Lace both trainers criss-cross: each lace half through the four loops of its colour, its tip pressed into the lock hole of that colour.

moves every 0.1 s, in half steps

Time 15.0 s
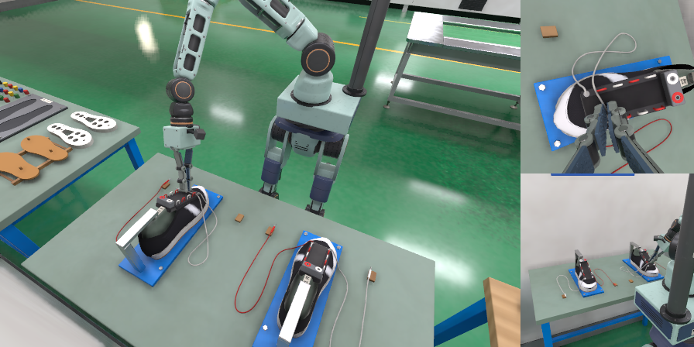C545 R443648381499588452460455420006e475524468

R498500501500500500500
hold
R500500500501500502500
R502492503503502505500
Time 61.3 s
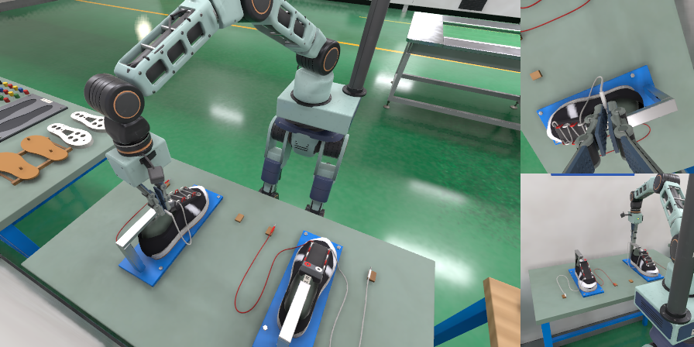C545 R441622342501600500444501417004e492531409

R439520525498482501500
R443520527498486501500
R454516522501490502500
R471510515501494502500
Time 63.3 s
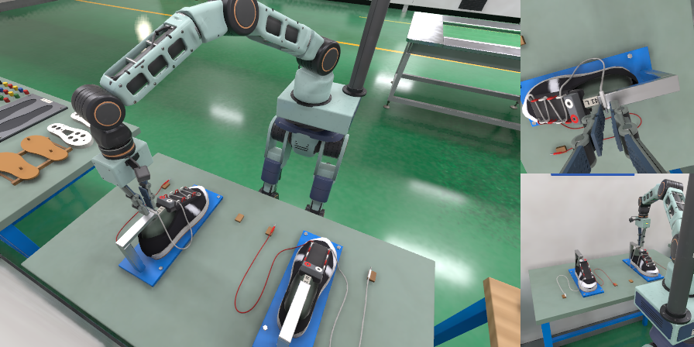C545 R427631349500600500455500410012e484539412

R500498500
R500488500
R499474503500502500500
R495464521500516500500
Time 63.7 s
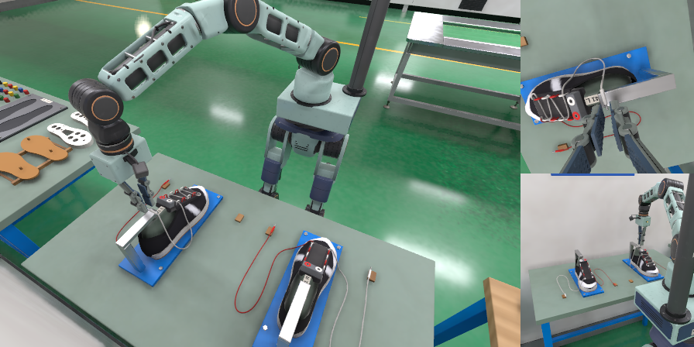C545 R427627349500600500454500411012e484537412

R488462542500532500500
R482468566500544500500
R478478581502552499500
R476496595502558499500
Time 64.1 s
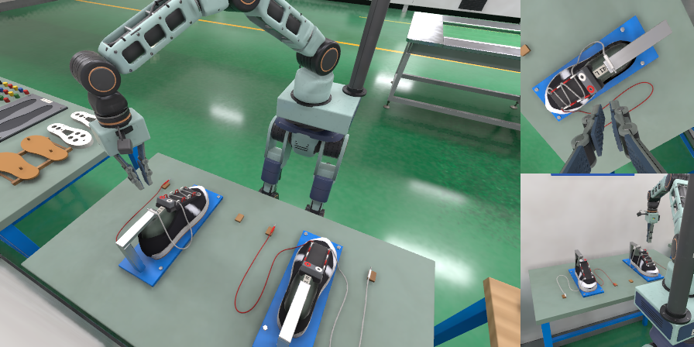C545 R423621364500600500426500433012e486528420

R473514601499564498500
R475530598500566500500
R477546589502564499500
R481564574502564499500
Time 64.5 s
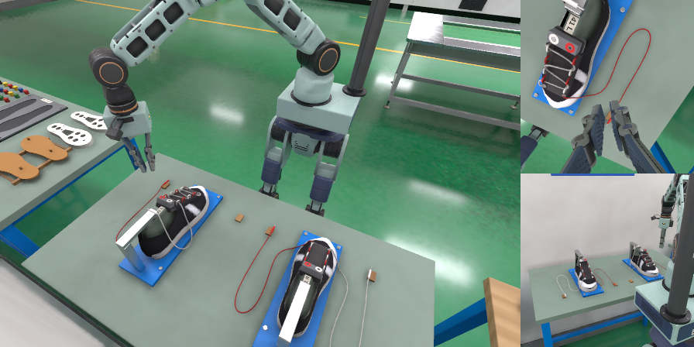C545 R418629385500600500403500477012e485523428

R484580565502564499500
R487592555500564500500
R489598547500562500500
R489596544500560500500
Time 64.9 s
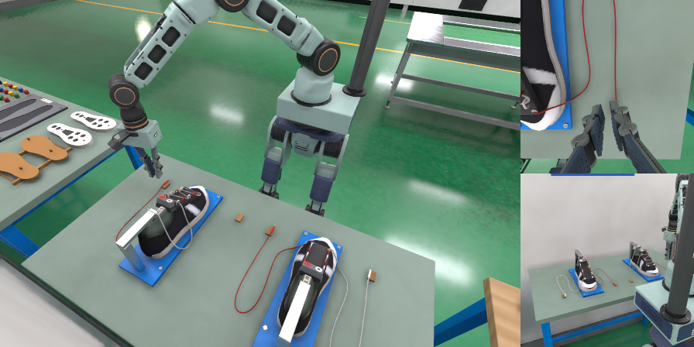C545 R415650397501600500403501525012e480529428

R489588540501556502500
R492564530501542502500
R497540517500524500500
R498518508500512500500
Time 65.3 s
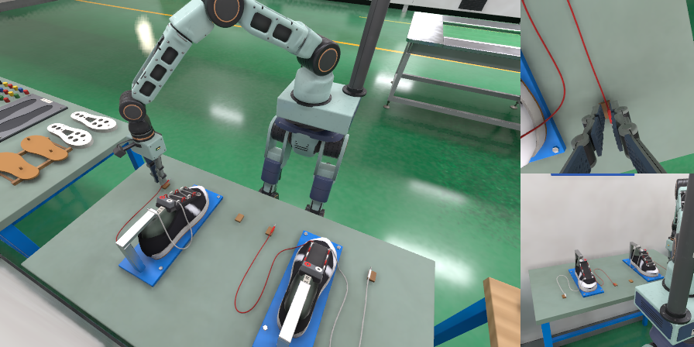C545 R413663402500600500414500551012e476536427

hold
hold
hold
R500500500500500500504
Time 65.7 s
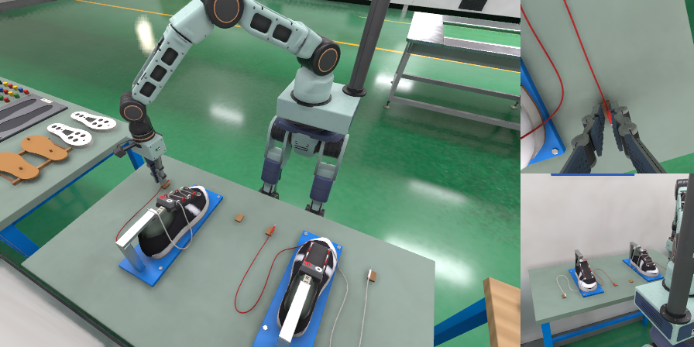C545 R413663403500600500414500551012e476536426

R500504500500502500500
R501510502
R502512499500504500500
R502512499
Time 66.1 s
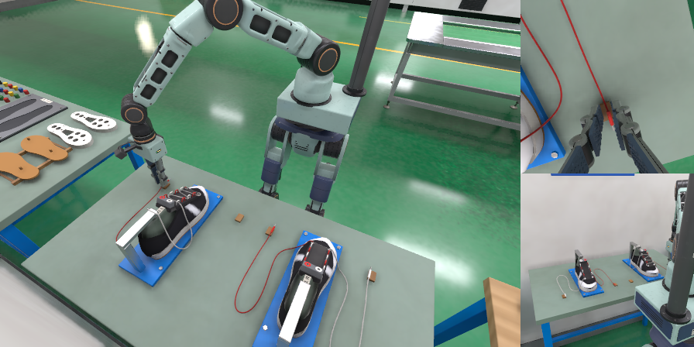C545 R413665402500600500415500553016e476537426

R500510500500502500500
R500510500500502500500
R500510500
R500512500
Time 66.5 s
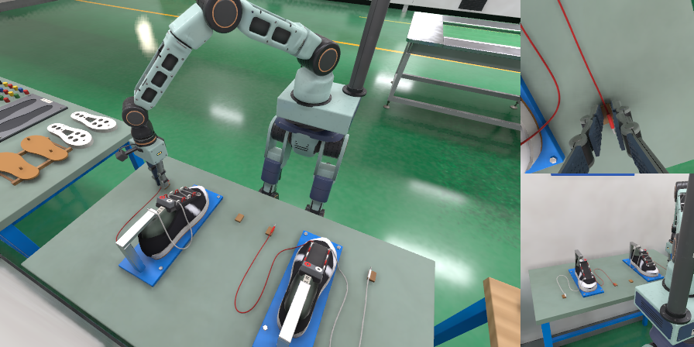C545 R413667402500600500416500554016e475539426

R500512500
R500500500
hold
hold
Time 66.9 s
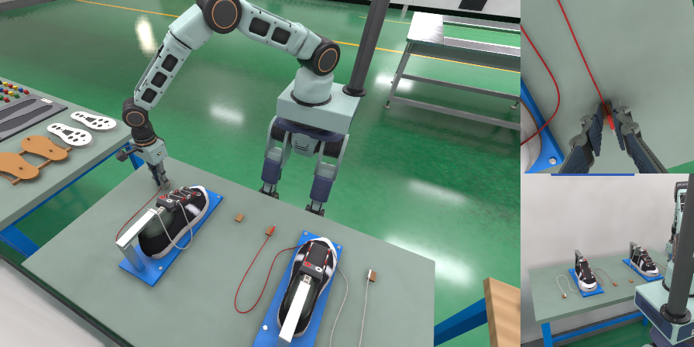C545 R413667402500600500416500554016e475539426

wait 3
R500502500
R500504500500500500484
hold
hold
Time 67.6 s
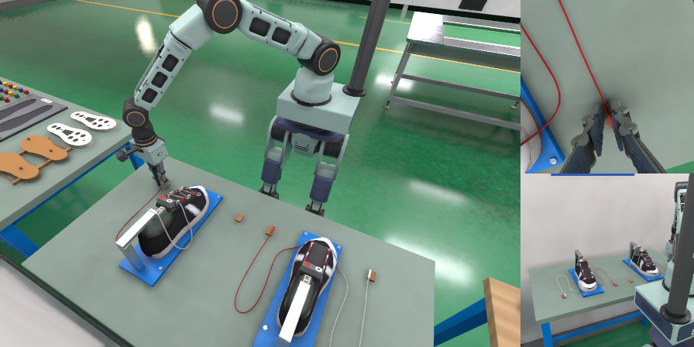C545 R414667402500600500416500554008e475539426

hold
hold
hold
hold
hold
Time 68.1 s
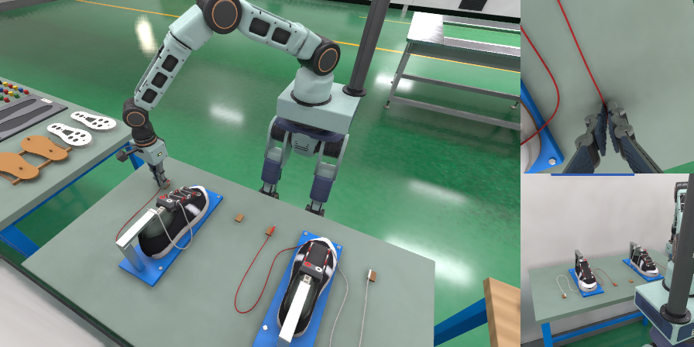C545 R413667403500600500416500554005e475539426

R500480500500502500500
R503456498498506501500
R514446495492526503500
R524452493487546506500
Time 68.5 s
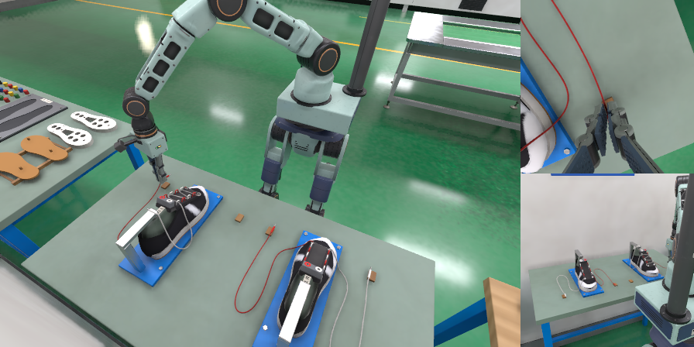C545 R415659402498600496424501565005e478533427

R530462491483558507500
R533470492483564507500
R533476492483564507500
R534476489482564505500
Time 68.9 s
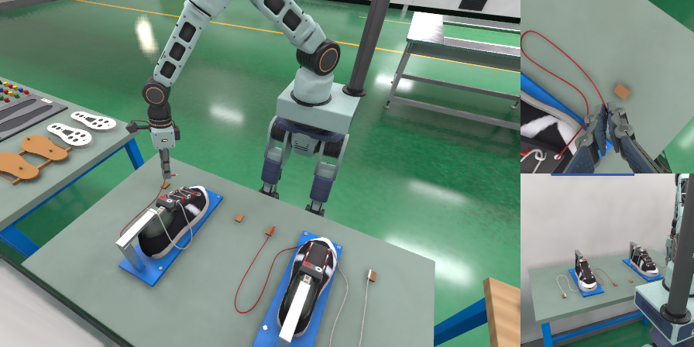C545 R423652400487598486463509593005e487520428

R533476492482564505500
R532478490483562507500
R534478489483562507500
R534478489483564507500
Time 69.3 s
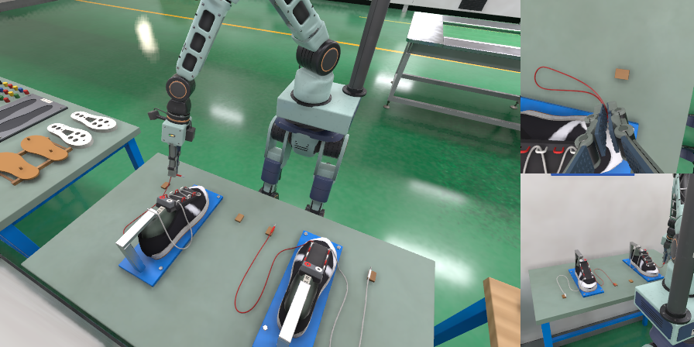C545 R430647397474595481509522597005e497512428

R535480483481564508500
R539482475481562508500
R542488466481556508500
R541494457481548508500
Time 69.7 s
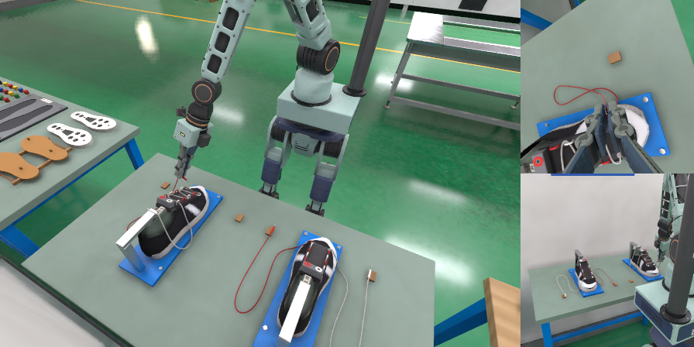C545 R439644391460590482548537579005e508507424

R535500459485534506500
R525504466490520502500
R514504481494508502500
hold
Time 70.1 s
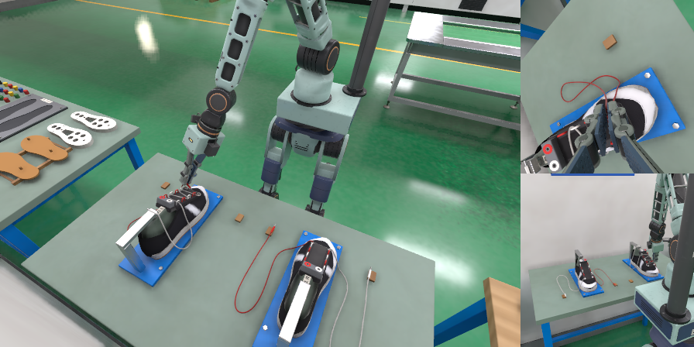C545 R444645385455587482558544569005e512507420

hold
hold
hold
hold
R503506491500498500500
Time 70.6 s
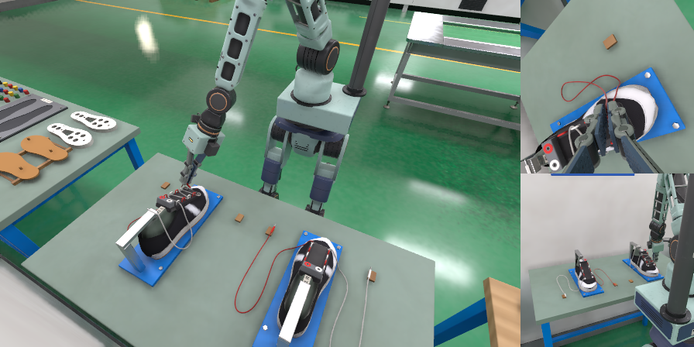C545 R444644385455587482557544569005e511507421

R506510481501496502500
R508508480503492505500
R512506482502486506500
R513506484499482503500
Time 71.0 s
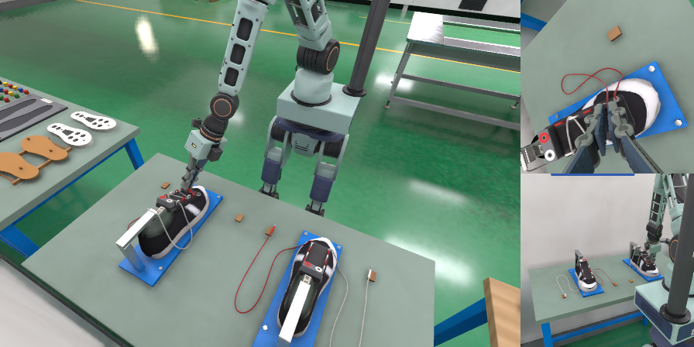C545 R446646381454586480552544573005e510508420

R511506485498478497500
R513506484495478493500
R511504485494480492500
R506502491497488495500
